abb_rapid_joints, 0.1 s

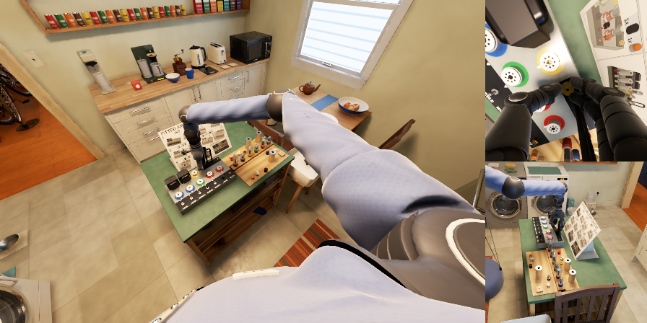R joints 79 13 -99 76 -75 -8 157, 835 41 928, 0 0 -100, 100 -9 0, 11, tips 0 -18 176, 15 15 178, -15 16 177. Torso joints 901. Base. Head -17 49. Camera 150 -11 1717, 62 -20 -76, -29 -96 1
MoveAbsJ [79.5,13.5,-99.2,75.9,-75.2,-7.5,157.5], vmax, fine, tool0;
g_MoveTo 11.3;
Set_thumb [0.0,-18.0,176.1];
Set_index [15.2,15.3,177.9];
Set_middle [-15.2,16.3,177.4];
Set_torso [900.9];
Set_base [0.0,0.0,0.0];
Set_head [-16.9,48.5];

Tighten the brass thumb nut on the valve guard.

MoveAbsJ [79.5,13.5,-99.3,75.9,-75.2,-7.4,157.0], vmax, fine, tool0;
g_MoveTo 12.3;
Set_thumb [0.0,-19.0,176.1];
Set_index [15.2,17.3,177.9];
Set_middle [-15.2,17.3,177.4];
